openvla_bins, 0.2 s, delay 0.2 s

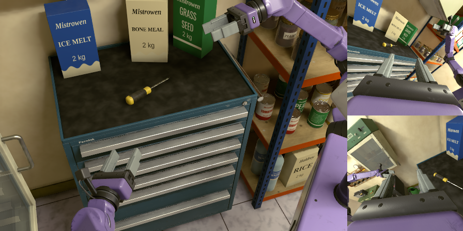R 104 -233 1023, -91 42 -3, -25 -47 85, 62. L -124 104 953, 25 -67 70, 90 -11 -42, 58. Camera 1866, 0 -69 -73

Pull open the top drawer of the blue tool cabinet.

111 137 142 139 128 117 168 139 127 150 128 141 102 157
